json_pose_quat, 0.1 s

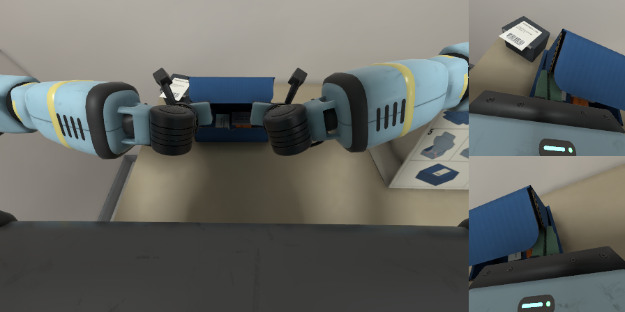R 558 -94 126, 85 -2 -52, -7 -100 -7, 2. L 555 119 127, 85 5 -52, 10 -99 8, 2. Base. Head 1 60. Camera 202 1 447, 51 1 -86, 1 -100 0
{"right": {"position": [0.558, -0.094, 0.126], "rotation": [0.014, -0.871, 0.047, -0.489], "gripper": 0.002}, "left": {"position": [0.555, 0.119, 0.127], "rotation": [0.010, 0.870, 0.063, 0.489], "gripper": 0.002}, "base": [0.000, 0.000, 0.000], "head": [0.012, 1.040]}

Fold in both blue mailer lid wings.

{"right": {"position": [0.558, -0.094, 0.125], "gripper": 0.018}, "left": {"rotation": [0.012, 0.870, 0.064, 0.489], "gripper": 0.003}}
